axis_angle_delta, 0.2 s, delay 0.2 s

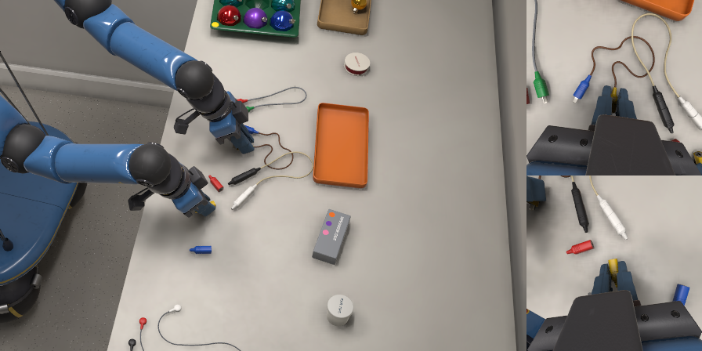R 714 -265 19, 38 33 -87, 66 -75 0, 14. L 758 -84 17, 48 13 -87, 25 -97 0, 12. Camera 949 -1210 1398, -8 60 -79, 97 22 7

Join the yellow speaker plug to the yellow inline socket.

right position: 0.0 0.0 0.5; gripper: 0.0
left position: 0.0 0.0 0.3; rotation: -0.84 -0.11 -0.53 0.1; gripper: 0.0
